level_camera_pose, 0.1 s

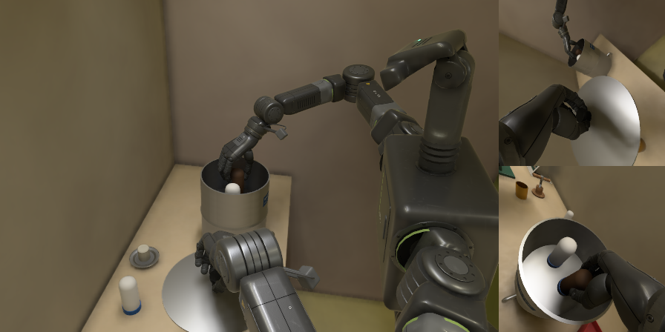R -9 649 958, -1 100 0, -87 -1 -50, 33, tips 21 24 124, 19 74 125, 3 70 125, -12 66 121, -28 68 109. L -33 546 474, -33 94 9, -2 8 -100, 18, tips 14 -32 124, 21 -64 125, 4 -66 126, -12 -60 122, -28 -63 110. Base. Camera 854, 2 54 84, 100 -4 0
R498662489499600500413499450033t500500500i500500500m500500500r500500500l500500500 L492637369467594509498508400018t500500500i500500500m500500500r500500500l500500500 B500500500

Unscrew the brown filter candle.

R498662488499600500414499449018t494542480i501471491m502486495 L492636369467594509498508400003t502489497i499510497m500502499
